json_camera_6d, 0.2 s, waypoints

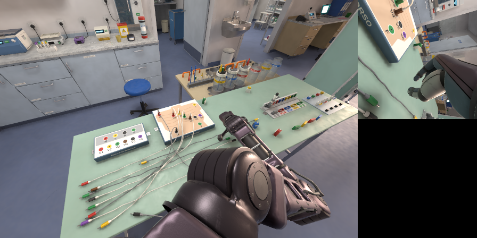R 253 25 696, 46 36 81, -37 -75 55, 8, tips 13 25 104, 13 54 105, 5 37 62, -8 34 56, -18 33 50. Base. Head -56 48. Camera 1482, 0 -67 -74
{"arm": {"position": [0.253, 0.025, 0.696], "rotation": [-0.805, 0.554, 0.213, -0.370, -0.748, 0.551], "gripper": 0.008, "thumb": [0.013, 0.025, 0.104], "index": [0.013, 0.054, 0.105], "middle": [0.005, 0.037, 0.062], "ring": [-0.008, 0.034, 0.056], "little": [-0.018, 0.033, 0.050]}, "base": [0.000, 0.000, 0.000], "head": [-0.986, 0.830]}

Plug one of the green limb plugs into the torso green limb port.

{"arm": {"position": [0.266, 0.064, 0.708], "rotation": [-0.710, 0.643, 0.287, -0.400, -0.704, 0.588], "gripper": 0.008, "thumb": [0.013, 0.025, 0.104], "index": [0.013, 0.054, 0.105], "middle": [0.005, 0.037, 0.062], "ring": [-0.008, 0.034, 0.056], "little": [-0.018, 0.033, 0.049]}, "base": [0.000, 0.000, 0.000], "head": [-0.985, 0.831]}
